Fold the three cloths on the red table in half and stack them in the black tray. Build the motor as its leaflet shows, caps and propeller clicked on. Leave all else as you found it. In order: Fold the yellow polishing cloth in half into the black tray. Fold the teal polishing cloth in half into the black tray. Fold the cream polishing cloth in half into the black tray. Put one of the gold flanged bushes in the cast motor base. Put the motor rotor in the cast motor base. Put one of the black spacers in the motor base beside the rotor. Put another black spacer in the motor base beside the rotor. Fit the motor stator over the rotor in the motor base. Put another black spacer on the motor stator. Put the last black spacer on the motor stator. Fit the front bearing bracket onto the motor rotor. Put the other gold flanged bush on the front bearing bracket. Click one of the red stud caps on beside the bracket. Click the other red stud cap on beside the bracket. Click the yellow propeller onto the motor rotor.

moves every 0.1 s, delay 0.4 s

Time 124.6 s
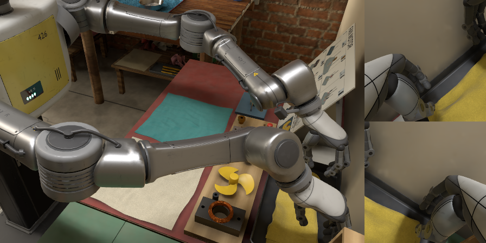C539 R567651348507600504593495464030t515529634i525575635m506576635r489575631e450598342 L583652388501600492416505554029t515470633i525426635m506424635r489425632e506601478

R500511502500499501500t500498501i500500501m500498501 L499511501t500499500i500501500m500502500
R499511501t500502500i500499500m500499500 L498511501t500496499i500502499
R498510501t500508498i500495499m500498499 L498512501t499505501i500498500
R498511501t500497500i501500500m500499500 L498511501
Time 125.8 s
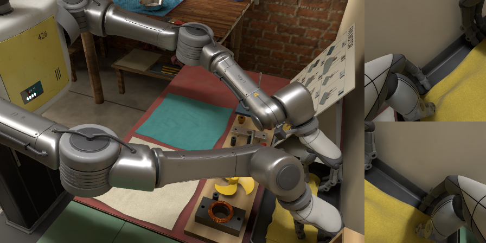C539 R570666349504600504594498466025t515530634i525571635m506571635r489572631e454607351 L584666389499600494415502552026t515470634i525429635m506428635r489428632e504609473

Lt500502501
hold
Rt500498500
hold
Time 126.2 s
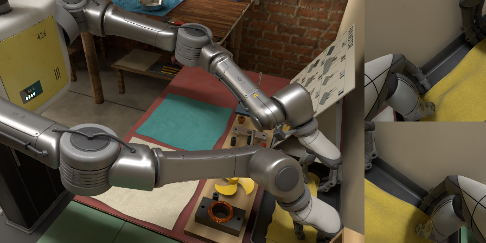C539 R570667349504600504594498466025t515531634i525571635m506572635r489572631e454608352 L583667389499600495415502552025t515469634i525428635m506428635r489428632e504609472

hold
R498501501t500498501 L499502500501500502500t499503501
R498500501t500499501i500498500m500499500r500499500 L500501500502500503500
R497500500t500501500r500497500 L500500500502500504500
R496500501t501510497i499494498m500497499r500494500 L498498501502500504500
Rt502519495i499490497m500494498r500494500
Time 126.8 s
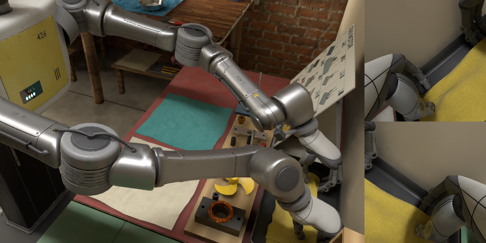C539 R570667349504600504594498466025t515530634i525571635m506571635r489572631e454608352 L583666389499600495415502552025t515469634i525428635m506428635r489428632e504609472

R496500502t502519494i499489497m500494498 L496498502t500501500
R495499502t500513496 L496498503t500499499
R495498502t499507498i500495499m500497500r500497500 L495499502
R495498501t499507498m500497500 L495499502
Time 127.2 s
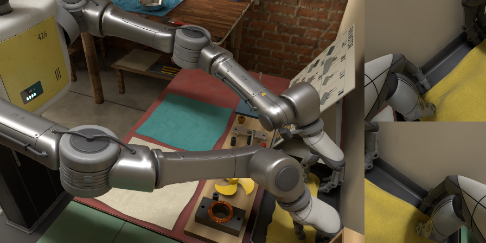C539 R569667349504600504594498466017t516535633i524567634m506569635r489568631e454607351 L584666389493600498415495552027t515472635i525429635m506428635r489428632e502608466

R496499501t499507497i499494498m500496499r500497500e502499503 Lt500499500
R496499502t500508497i499493498m500496499r500497500e503498503 L496498503
Rt500509497i499492498m500496499 Lt500495499i500501500m500501500r500502500
R496499501t500509497 L496499502t501490497i500504499m500503499r500505500
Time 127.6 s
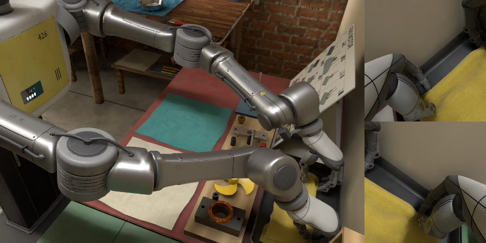C539 R568667350504600504594498466001t518546630i524561633m506564634r489564631e453608349 L583666389493600498415495552027t515471634i525428635m506428635r489428632e502608467

R496499501t500510496i499492497m500496499r500498500 L496499501t501487497i499506499m500504499
R496499501t500511496i499491497m500495499 L496499502t499504501i500499501m500499500r500498500
Rt500511496 L496499502
R497499501t500511496r500499500 L496499502
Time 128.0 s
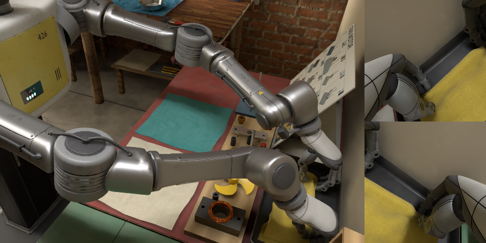C539 R568667350504600504594498466000t518546631i524561634m506563634r489561631e453606348 L582666389493600498415495552023t515468634i525429635m506429635r489429632e503608469

Rt500512496i498490497m500495498r500498500 L496499502
Rt500512495 L496499502
Rt500512495 L496499502e500499496
Rt501513495i499489496m499494498r500499500 L496499502e500497497
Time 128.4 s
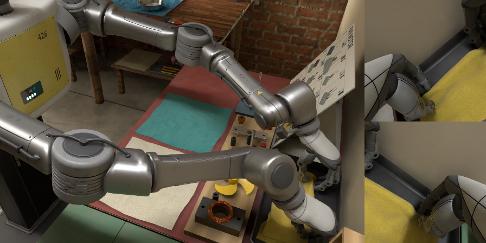C539 R567667350504600504594498466000t518546631i525561635m507562635r489559631e452606347 L582666390493600498415495552023t515468634i525429636m506429635r489429632e503608470

Rt501513495 L496498502e500499497
Rt501513495
Rt501513495 L497499502
Rt501514495i498489496
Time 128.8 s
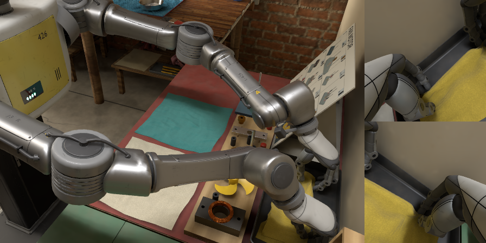C539 R567667350504600504594498466000t518546632i524561635m507562634r489557631e452606347 L581666390493600498415495552025t515470634i525429636m506428635r489428632e504607472

Rt501514495r500499500
Rt501514495
Rt501514494i498488495m500493497
Rt501514494
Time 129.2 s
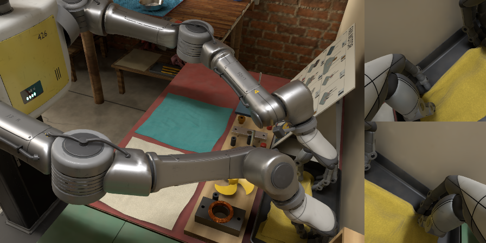C539 R567667350504600504594498466000t518546632i525561635m506561635r489557631e452606347 L580666390493600498415495552025t515470634i525429636m506428635r489428632e504607473

Rt501514494
Rt501514494 L498500501499500497500
Rt501514494 L497502501497500495500
Rt501514494 L497502502497500495500
Rt501514494 L497502502497500495500t500499500i500501500m500501500r500501500
Rt501514494 Lt500496499i500503499r500504500
Rt501514494 L497503502498500498500t501489497i500507498m500502499r500506500
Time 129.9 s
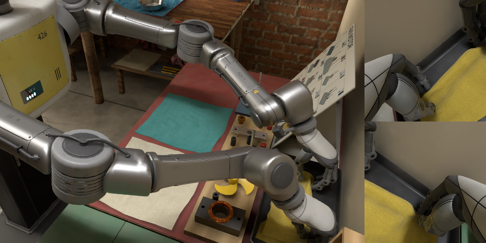C539 R567667350504600504594498466000t518546632i525561635m506561635r489556631e452606347 L580666390493600498415495552025t515470634i525429636m506428635r489428632e505607474

Rt501514494 Lt502482495i499510497m500504499
Rt501514494 L498502502499500499500t501482494i499510497m500505498
Rt501514494 L497501501499500499500t500488496m500504499
Rt501514494 L497499501499500498500t500492498i499505499r500502500
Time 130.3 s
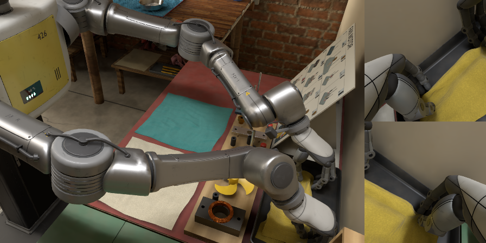C539 R567667350504600504594498466000t518546632i525561635m506561635r489556631e452606347 L580666390501600494415504552024t515469634i525430635m506429635r489429632e506609480

Rt501514494 L497499501t499493498i499505499m500503500
Rt501514494 L497500501t500492498i499506499r500502500
Rt501514494 L497500502499500499500t500492497i500508498m500504499r500502500
Rt501514494 Lt500491497m500504499r500503500
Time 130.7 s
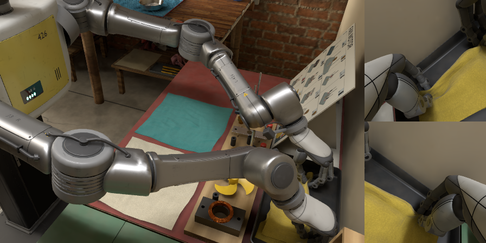C539 R567667350504600504594498466000t518546632i525561635m506561635r489556631e452606347 L579667391502600492415506552003t518454630i524438633m506433633r489434632e506610482

Rt501514494 L498500502499500499500t500490496i499509497m500505499
Rt501514494 L497500501t500490496
Rt501514494 L497500501500500499500t500489496r500502499
Rt501514494 L497501502499500498500t500489496i499509497
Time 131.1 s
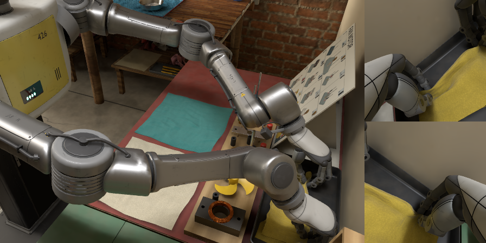C539 R567667350504600504594498466000t518546632i525561635m506561635r489556631e452606347 L579667391504600491415508552002t518454631i524438634m506434634r489436632e506611484

Rt501514494 L497501502t500489496
Rt501514494 L497500502499500499500t500489496i499510497m500504499
Rt501514494 L498501501t500489496r500502500
R498499500t501514495 Lt500489496
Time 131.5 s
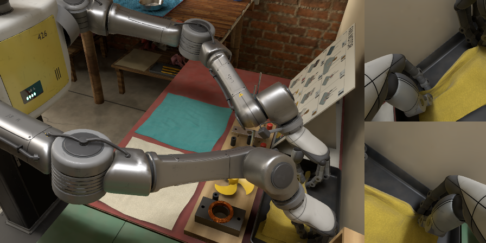C539 R567667350504600504594498466000t518546632i525561635m506561635r489556631e452606347 L578667391505599490415510552001t518454631i524438634m506436634r489438632e506611485

Rt501514495 Lt500488495i498511496m500505498
Rt501514494 Lt500488495r500502500
Rt501514494 Lt500488495
Rt501514494 Lt500488495i499511496
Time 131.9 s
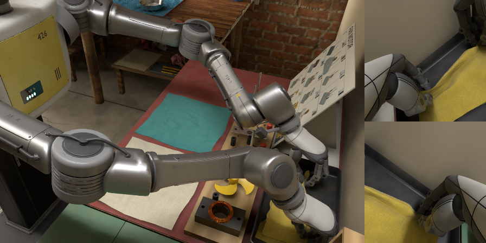C539 R567667350504600504594498466000t518546632i525561635m506561635r489556631e452606347 L578667392507599489415512552001t518454631i525438635m506436635r489439632e506612487

Rt501514494 Lt500488495
Rt501514494 Lt500488495
Rt501514494 Lt500488495
Rt501514494 Lt500488495
Rt501514494 Lt500488495
Rt501514494 Lt500488495
Rt501514494 Lt500488495
R498498500t501514494 L499499500t500488495
R498496500t501514494 L499498500501500501500t500488495
R498494501t501514494 L500495500502500502500t500488495
R497492501t501514494 L500491500502500503500t501488495
R497491501t501514494 L500488500502500503500t501487495m500505498
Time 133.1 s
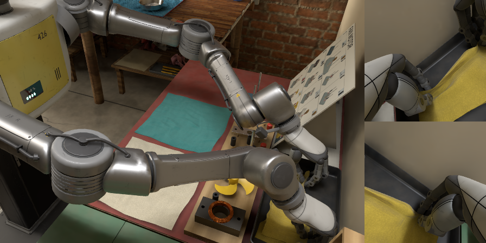C539 R567667350504600504594498466000t518546632i525561635m506561635r489556631e452606347 L578667392507599489415512552001t518454631i525438635m506436635r489440632e506612487

R497490501t501514494 L499488499502500503500t501487495
R497490501t501514494 L499488500t501487495i498511496
R497490501t501514494 L498488500501500501500t501487495
R496490502t501514494 L498488501t501487495
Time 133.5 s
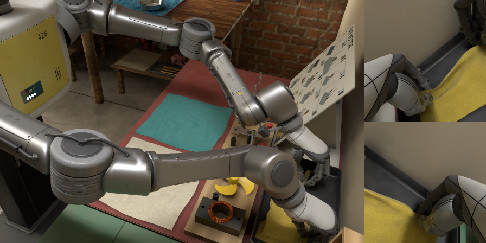C539 R567665350504600504594498466000t518546632i525561635m506561635r489556631e452605346 L578665392505599491415509552001t518454632i525438635m506437634r489441632e507610486

R496490502t501514494 L498489500501499501500t501487495
R496491502t501514494 L498489500t501487495
R497492503t501514494 L498489500t501487495i499512496e500492495
R497493502t501514494 L498491501500499500500t501487494
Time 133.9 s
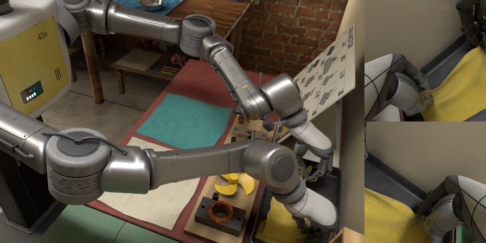C539 R566662350504600504594498466000t518546632i525561635m506561635r489556631e451603345 L578661392502600493415505552000t518454632i524438635m506437634r489441632e507607484

R497495501t501514494 L498494501t501487495r500501500
R498497501t501514494 Lt501486494m500505498
Rt501514494 Lt501486494
Rt501514494 Lt501486494r500502499
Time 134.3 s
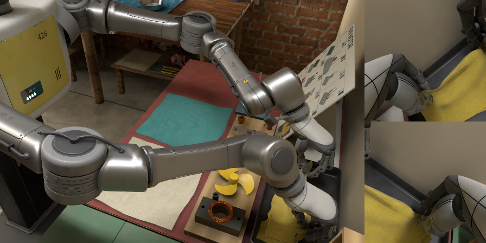C539 R566658351504600504594498466000t518546632i525561635m506561635r489556631e451602343 L578657391501600494414504552000t518454632i524438635m506437634r489441632e507604484

Rt501514494 Lt501486494
Rt501514494 Lt501486494
R497497500t501514494 L498497501t501486494
R497495501t501514494 L498495501t501486494
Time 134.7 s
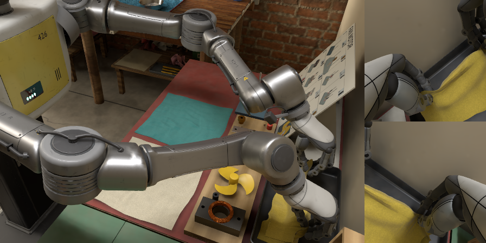C539 R565657351504600504594498466000t518546632i525561635m506561635r489556631e450601343 L578656391501600494414504551000t518455632i525439635m507437634r489441632e507602484

R496491501t501514494 L497492501t501486494
R495488502t501514494 L496489501t501486494
R494485502t501514494 L496486502t501486494
R494483503t501514494 L495485502t501486494
R493481503t501514494 L495484502t501486494
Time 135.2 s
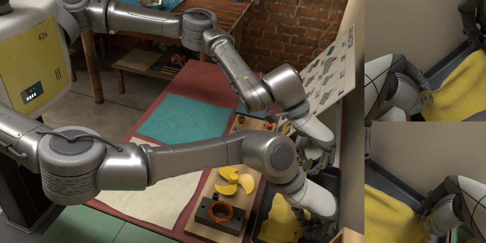C539 R565657351504600504594498466000t518546632i525561635m506561635r489556631e450601342 L577655392501600494414504551000t518454632i525439635m507437634r489442631e507602484

R493482503t501514494e500488498 L495484502t501486494
R493482503t501514494e500490498 L495483503t501486494
R493482502t501514494e499491498 L494483503t501486494
R492482503t501514494 L494482502t501486494
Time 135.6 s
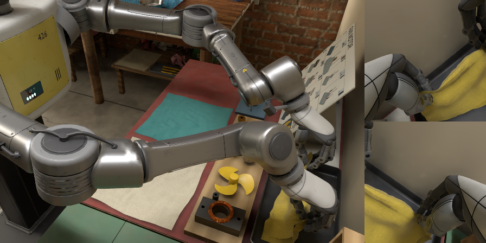C539 R563650352504600504594497466000t518546632i525561635m506561635r489556631e449598340 L576649392501600494414504551000t518454632i525439635m507437634r489442631e508600486

R492483503t501514494 L494483502500499501500t501486494
R492483502t501514494 L495484503t501486494
R493482503500501500500t501514494 L495484502500499500500t501486494
R492482503t501514494 L494483502500499500500t501486494
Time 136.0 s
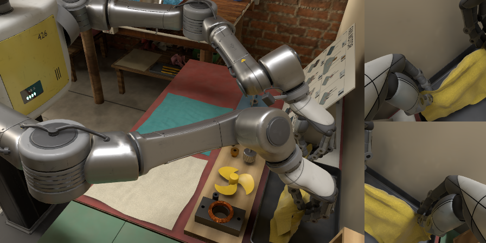C539 R561644353504600504594497466000t518546632i525561635m506561635r489556631e447593337 L575644393501600494414504551000t518454632i525439635m507437634r489442631e508596488

R492482503t501514494 L494483502500499500500t501486494
R492485503500500499500t501514494 L495484502500499500500t501486494
R494488503t501514494 L495487502t501486494
R495491501t501514494 L496491502t501486494
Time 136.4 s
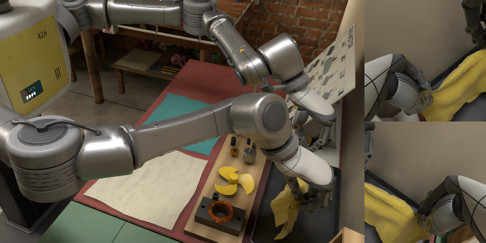C539 R558636354504600504594497465000t518546632i525561635m506561635r489556631e445589335 L573637394500600494413503550000t518454632i525439635m507437634r489442631e508592489

R497493501t501514494 L497494501t501486494
R498496501t501514494 L498496501t501486494
Rt501514494 Lt501486494
Rt501514494 L499499501500499500500t501486494
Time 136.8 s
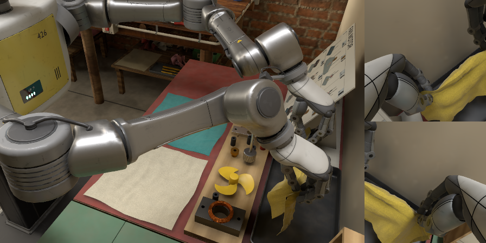C539 R556631355505600504594496465000t518546632i525561635m506561635r489556631e444586333 L571631394500600494413503549000t518455632i525439635m507437634r489442631e508589490

Rt501514494 Lt501486494
Rt501514494 Lt501486494
Rt501514494 Lt501486494
Rt501514494 Lt501486494
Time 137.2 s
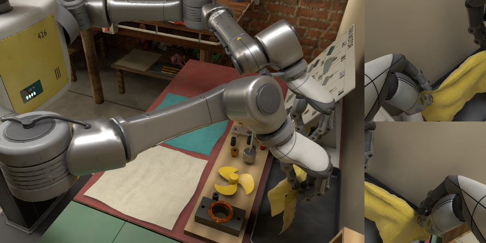C539 R555630355505600504594497465000t518546632i525561635m506561635r489556631e443585333 L571630394500600494413503549000t518454632i525439635m507437634r489442631e508589491

Rt501514494 Lt501486494
Rt501514494 Lt501486494
Rt501514494 Lt501486494
Rt501514494 Lt501486494
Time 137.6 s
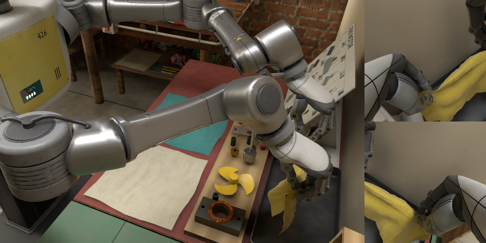C539 R555630355505600504594497465000t518546632i525561635m506561635r489556631e443585333 L571630395500600494412503548000t518454632i525439635m507437634r489442631e508589491

Rt501514494 Lt501486494
R499500500t501514494 L500499500t501486494
R500500499t501514494 L501500499t501486494
R502502498t501514494 L503500498500501500500t501486494
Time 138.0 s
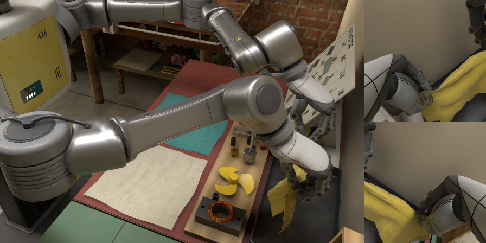C539 R555630355505600504594497465000t518546632i525561635m506561635r489556631e443585333 L571630395500600494412503548000t518454632i525439635m507437634r489442631e508589491

R504504497t501514494 L504501498t501486494
R505505496t501514494 L506502498t501486494
R506506496t501514494 L507504498t501486494
R506507495t501514494 L507504497500501499500t501486494
R506508496t501514494 L506504497t501486494
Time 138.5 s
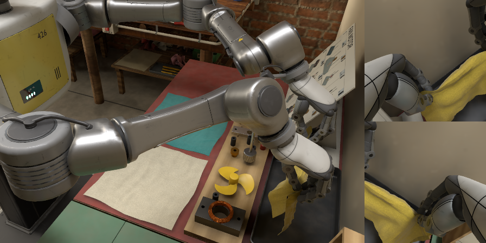C539 R556631355505600504594497465000t518546632i525561635m506561635r489556631e444586333 L572630394500600494413503549000t518454632i525439635m507437634r489442631e508589490

R505507496t501514494 L506504498t501486494
R505507496t501514494 L505505498500501500500t501486494
R505508497499501499500t501514494 L505505498t501486494
R505509497t501514494 L505506498t501486494
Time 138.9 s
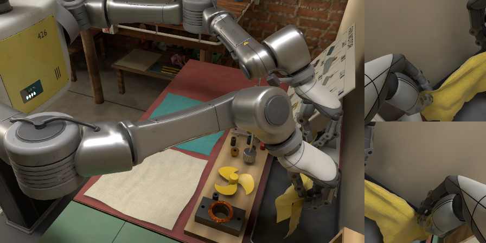C539 R559634353505600504594497465000t518546632i525561635m506561635r489556631e445588335 L575632392500600494413503549000t518454632i525439635m507437634r489442631e508590487

R505509496t501514494 L504506499t501486494
R504509497t501514494 L503507498500501499500t501486494
R503508498500500500500t501514494 L503506498t501486494
R503507498t501514494 L503506499t501486494
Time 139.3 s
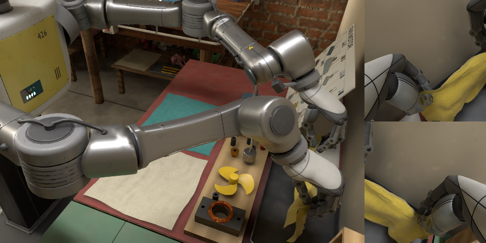C539 R562637351505600504593496465000t518546632i525561635m506561635r489556631e447590338 L577634391500600494414503550000t518454632i525439635m507437634r489442631e507591484

R502505498t501514494 L502504500t501486494
R501504499t501514494 L500503500t501486494
Rt501514494 Lt501486494
Rt501514494 Lt501486494
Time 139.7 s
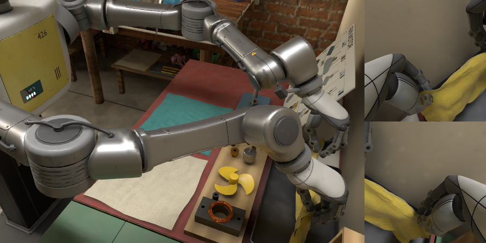C539 R564641350505600504593496464000t518546632i525561635m506561635r489556631e449593340 L580638390501600494414504551000t518454632i525439635m507437634r489442631e507593481

Rt501514494 Lt501486494
Rt501514494 Lt501486494
Rt501514494 Lt501486494
R498497501t501514494e503498504 L499498501t501486494
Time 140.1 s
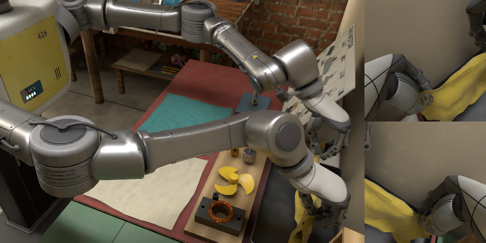C539 R565643349506600503593496464000t518546632i525561635m506561635r489556631e450594341 L581639390501600494414504551000t518454632i525439635m507437634r489442631e507594480

R498495501t501514494e503497505 L499497501t501486494e499497496
R497492501t501514494e502496503 L498494501t501486494
R497490501t501514494 L497492502t501486494
R496487501t501514494 L496490502t501486494
R494487502t501514494 L495492503t501486494
R493487503t501514494 L494491502t501486494
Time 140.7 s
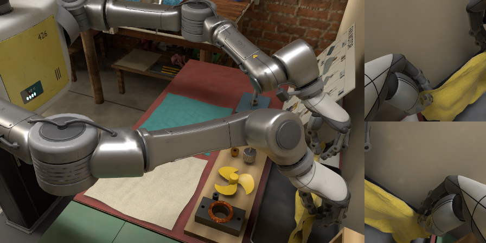C539 R565642349506600503593496464000t518546632i525561635m506561635r489556631e449593341 L581639390501600494414504551000t518454632i525439635m507437634r489442631e507594480

R492489503t501514494 L493493503t501486494
R490491504t501514494 L491494504t501486494
R488492505t501514494 L489495505t501486494
R486493506t501514494 L487495506t501486494
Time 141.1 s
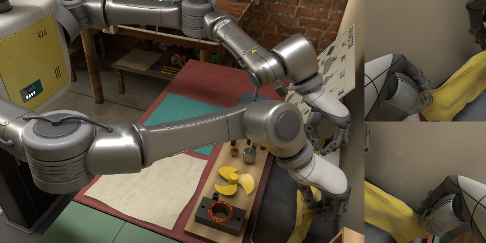C539 R564638350506600503593496464000t518546632i525561635m506561635r489556631e449590340 L580636391501600494414504551000t518454632i525439635m507437634r489442631e507591482

R485495506t501514494 L485496506t501486494
R484496506t501514494 L485497507t501486494
R484497507t501514494 L485498507t501486494
R485498506t501514494 L486498507t501486494
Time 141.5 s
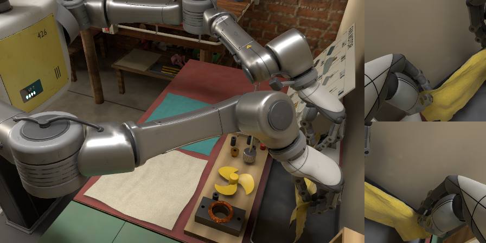C539 R560634351506600503593496464000t518546632i525561635m506561635r489556631e446588336 L576634392501600494414504551000t518454632i525439635m507437634r489442631e508590485

R485499506t501514494e494496494 L486499506500500501500t501486494
R486500505t501514494e494498494 L486500506t501486494
R486500506t501514494e494500494 L487501505t501486494
R488500505t501514494 L489500505t501486494
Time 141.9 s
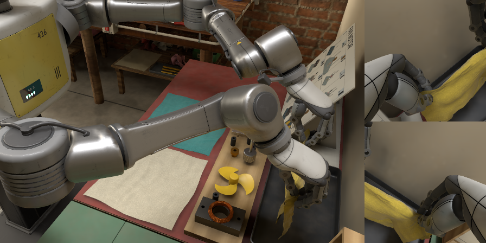C539 R555633354506600503593496464000t518546632i525561635m506561635r489556631e442587331 L571633394501600494414504551000t518454632i525439635m507437634r489442631e508589491

R489501505t501514494 L490501505t501486494
R492501503t501514494 L492500503t501486494
R494500502t501514494 L494500502t501486494
Rt501514494 Lt501486494
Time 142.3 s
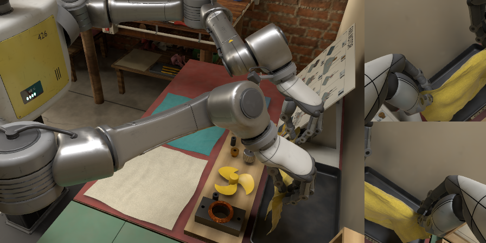C539 R549633356506600503593496464000t518546632i525561635m506561635r489556631e439586328 L565633397501600494414504551000t518454632i525439635m507437634r489442631e509590496

Rt501514494 Lt501486494
R500500500t501514494 L500500500t501486494
R501501500t501514494 L501500500t501486494
R502503499t501514494 L502502499t501486494
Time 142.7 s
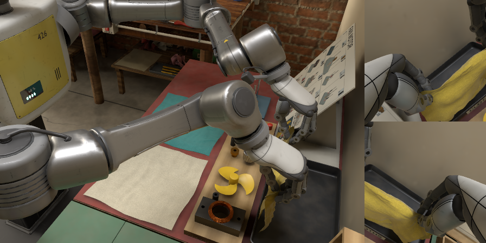C539 R546634357506600503593496464000t518546632i525561635m506561635r489556631e437586326 L562634398500600494414503551000t518455632i525439635m507437634r489442631e509590498

R503504499t501514494 L503503499t501486494
R504505498t501514494 L504505498t501486494
R504506498t501514494 L504506498t501486494
R504506498t501514494 L504506499t501486494
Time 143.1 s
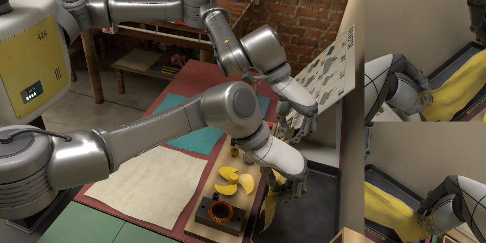C539 R547635357506600504593496464000t518546632i525561635m506561635r489556631e438587326 L563634398500600494414503551000t518455632i525439635m507437634r489442631e509591498

R504507498t501514494 L504506499t501486494
R504507498t501514494 L504507499t501486494
R504507498t501514494 L503508499t501486494
R504506498t501514494 L502508499t501486494
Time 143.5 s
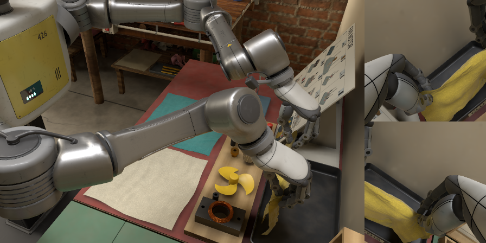C539 R548637356505600503593496464000t518546632i525561635m506561635r489556631e439588327 L565636397500600494414503551000t518455632i525439635m507437634r489442631e509592496

R503506498t501514494 L502508499t501486494
R502506499t501514494 L502507499t501486494
R502506499t501514494 L502507499t501486494
R502504499t501514494 L501505500t501486494
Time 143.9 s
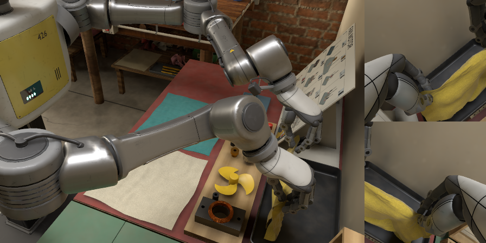C539 R551640355505600504593496464000t518546632i525561635m506561635r489556631e440590328 L567640396500600494414503551000t518455632i525439635m507437634r489442631e509594495

R501503500t501514494 L500504500t501486494e500502495
R499501500t501514494 Lt501486494e499499497
Rt501514494 Lt501486494
Rt501514494 Lt501486494
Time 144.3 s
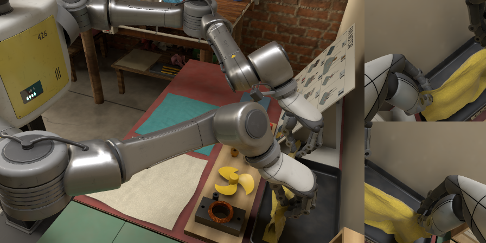C539 R552643355505600504593496464000t518546632i525561635m506561635r489556631e441592329 L568643395500600494414503551000t518454632i525439635m507437634r489442631e509596494

Rt501514494 Lt501486494
Rt501514494 Lt501486494
Rt501514494 Lt501486494
Rt501514494 L500499500t501486494
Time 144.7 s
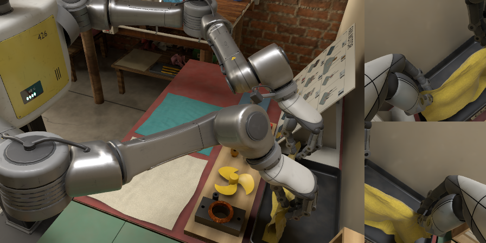C539 R553644354506600503593496464000t518546632i525561635m506561635r489556631e441593330 L568644395500600494414503551000t518454632i525439635m507437634r489442631e509596494

Rt501514494 Lt501486494
Rt501514494 Lt501486494
Rt501514494 Lt501486494
Rt501514494 Lt501486494
Rt501514494 Lt501486494
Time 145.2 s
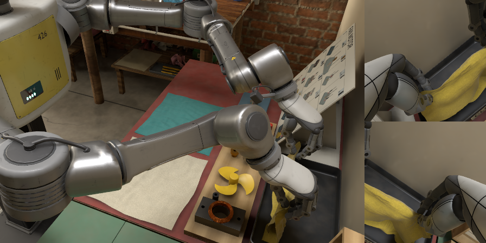C539 R553644354506600503593496464000t518546632i525561635m506561635r489556631e441593330 L569644395500600494414503551000t518455632i525439635m507437634r489442631e509596493

Rt501514494 L500499500t501486494
R500500500t501514494 L501499500t501486494
R501500500t501514494 L503499499t501486494
R501501499t501514494 L505500498t501486494
R502501499t501514494 L507500497t501486494
R502502499t501514494 L507500497t501486494
R502501499t501514494 L507500497t501486494
